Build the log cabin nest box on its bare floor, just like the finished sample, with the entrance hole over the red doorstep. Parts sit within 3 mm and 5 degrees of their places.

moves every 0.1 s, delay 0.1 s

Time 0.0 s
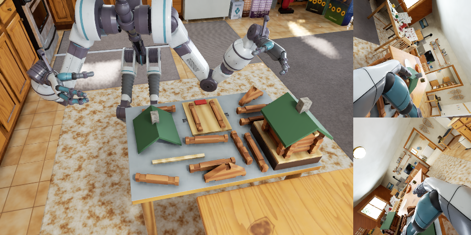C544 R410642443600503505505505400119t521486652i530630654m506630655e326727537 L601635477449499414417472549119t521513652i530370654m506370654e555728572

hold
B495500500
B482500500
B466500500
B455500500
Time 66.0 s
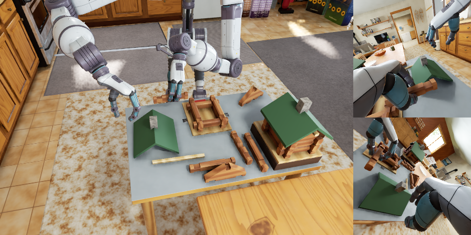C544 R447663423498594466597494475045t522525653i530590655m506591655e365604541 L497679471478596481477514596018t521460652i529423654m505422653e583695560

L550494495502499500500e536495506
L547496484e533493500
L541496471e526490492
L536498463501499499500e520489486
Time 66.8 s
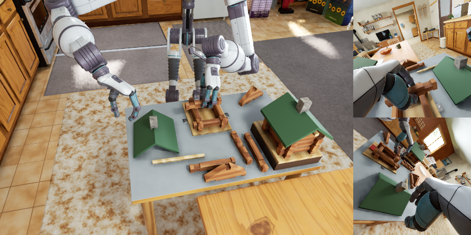C544 R447663423497594466597494475045t522525653i530590655m506591655e365604541 L533674453478596484475510596018t521461652i529423654m505422653e606688556

L519511486
L509516495
L502516500500500500500
L500511500
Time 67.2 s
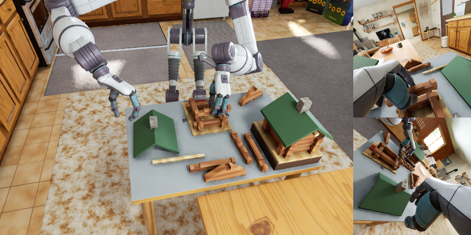C544 R447663423497594466597494475045t522525653i530590655m506591655e365604541 L541679446478596485475510596018t521461652i529423654m505422653e611687557

L500506500
hold
hold
hold
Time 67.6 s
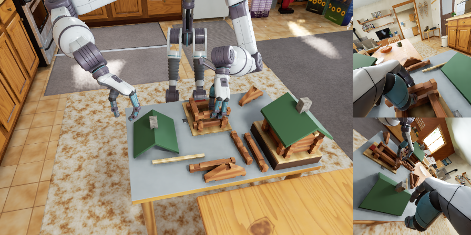C544 R447663423497594466597494475045t522525653i530590655m506591655e365604541 L541682446478596485475510596018t521461652i529423654m505422653e611688558

hold
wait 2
L499503500500501502500
L499506499500502503500
L499508499
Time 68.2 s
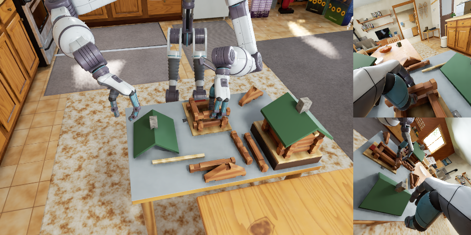C544 R447663423497594466597494475045t522525653i530590655m506591655e365604541 L541683445476596485476509597018t521461652i529423654m505422653e611688559

L500509500
L500509501500500501500
L500508500
L500506500
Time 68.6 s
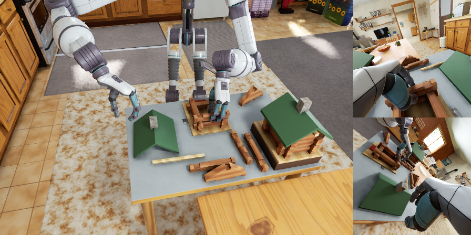C544 R447663423497594466597494475045t522525653i530590655m506591655e365604541 L541686445474596485477509597018t521460652i529423654m505422653e612689561

L500504500t503467486m501510497
hold
hold
R500493500t500502500i500498500m500498500 L500501500t502475491i500517494m501508497
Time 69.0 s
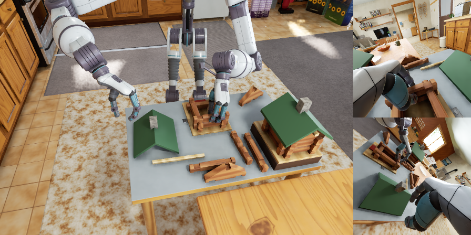C544 R447663424497594466597494475045t522525653i530590655m506591655e365604541 L541688445474596485477509597018t521460652i529423654m506422654e611689562

R502485500500501500500t500505500i500495500m500494500e499492499 L500502500t501491498i500506498m500503499
R509482499500505498500t500505500i500495500e499490498 L500501500t500501500i500499500m499500500
R517485497501510496500t500505500i500495500m500495500 Lm500499500
R524493497502514495500t500504499i500497499m500498499 L500500500i500499500m500499500
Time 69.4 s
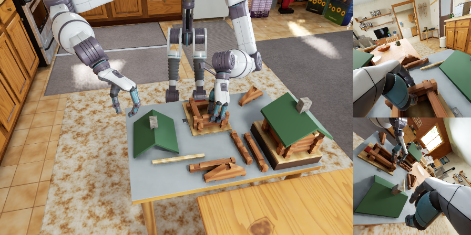C544 R451656423498594467594491468034t522530653i530585655m506585655e365601540 L541688446474596485477509597021t521462653i530421654m505420654e611689562

R528499496502516494500t500512497i500492498m500496498 L500497500t500501500m500499500
R529504496501517493500t499500500i500499500m500499500 L500494500t500502500i500498500m500497500
R529505496501517493500t500504500i500497500m500498500 L501489500t500507500i500493500m500493500
R530506497501517493500t500495501i500504501m500502501 L505481501499501499500t500507500e507493492
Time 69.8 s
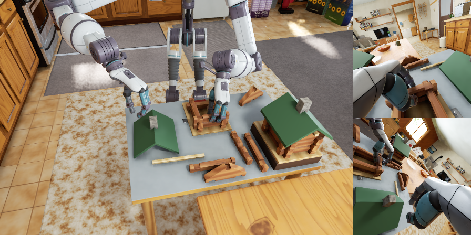C544 R462657421498595470584485448025t521536652i530581654m506582654e367602537 L541686446474596485477509597025t521464653i530419654m505418654e611689562

R529507497501518494500t500497501 L511475504499502498500i500496500m500497500e514490491
R530506497501518494500 L525477509499505495500
R530507497501517493500 L538483513498507493500
R530505497501517493500 L544487516497508492500t501500501
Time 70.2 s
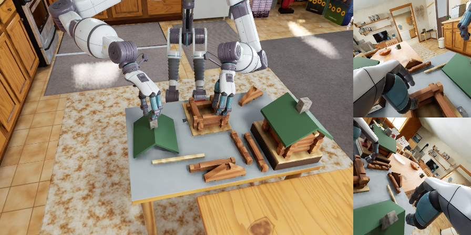C544 R475660420500596473565479427031t521532653i530584654m506584654e373607532 L549676448479597484482512598036t521470652i530414654m505414654e618685559

R529506497501518494500e520520485 L545491517497509492500
R529506496501518494500e522520484 L545493517498509492500
R530507496501517494500e525522483 L546493517498509492500
R530507497502517494500 L546493517497509492500
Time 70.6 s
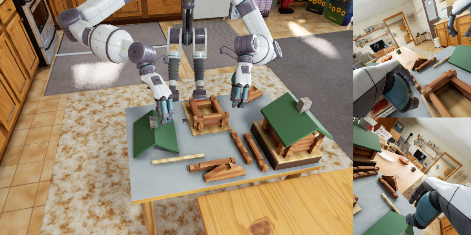C544 R487662418503597475541476412031t521532653i530584654m506584654e381616525 L569672455489598482497518598036t522470653i530414654m505414654e638677568

R529506497502518494500 L546492517497509492500
R529506497501518494500 L546492517497508492500
R529507497501518495500 L546493517498508492500
R529508497502518495500e536518483 L546494517498509492500
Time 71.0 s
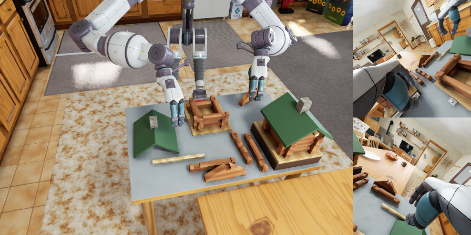C544 R500665417507597476514476404031t521532653i530584654m506584654e393626518 L589669463499598478513522597036t522470653i530414654m505414654e659662583

R530507496502517495500e537516483 L546493516497509492500
R529507497502517495500e538517484 L543493516497508492500
R528508498502517495500e539517486 L539493515498507493500e515476536
R528507496501518495500e540515487 L536493513498507494500e505489534
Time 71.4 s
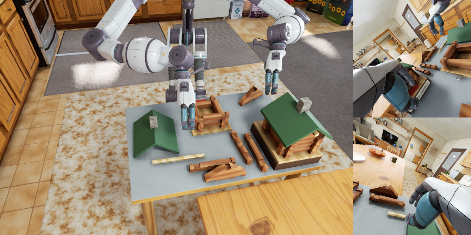C544 R513667415510597478487479403031t521532654i530584654m506584654e409633511 L609665469508596473529523593036t522470653i530414654m505414654e676642599

R529507496502518494500e543514488 L532496512498506494500
R530508497502518494500e544514489 L527497510499505495500
R530507497502518495500 L522497508499504496500
R530508497502517495500 L516498506499502497500
